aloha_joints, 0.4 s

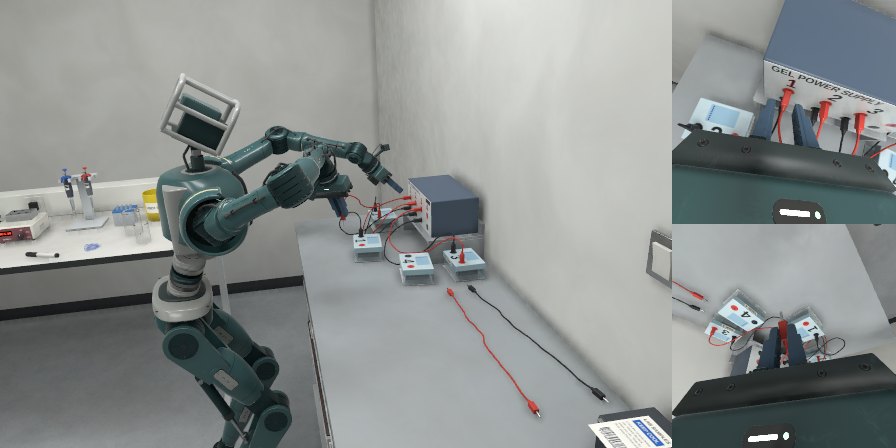R joints 130 48 -108 121 104 -70 22, 419 -131 240, 34 20 -92, -74 66 -13, 11. L joints 110 27 -117 70 79 -46 -128, 715 185 188, 70 -2 -71, -3 -100 0, 25. Torso joints 368. Base. Camera 38 -1619 765, 22 91 -34, 96 -26 -6
[1.917, 0.469, -2.049, 1.223, 1.379, -0.805, -2.235, 0.23, 2.268, 0.835, -1.876, 2.116, 1.814, -1.223, 0.384, 0.10, 0.368, 0.000, 0.000, 0.000]

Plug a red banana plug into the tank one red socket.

[2.069, 0.395, -2.099, 1.305, 1.331, -1.162, -1.760, 0.27, 2.242, 0.585, -1.835, 1.895, 1.797, -1.088, 0.518, 0.00, 0.368, 0.000, 0.000, 0.000]
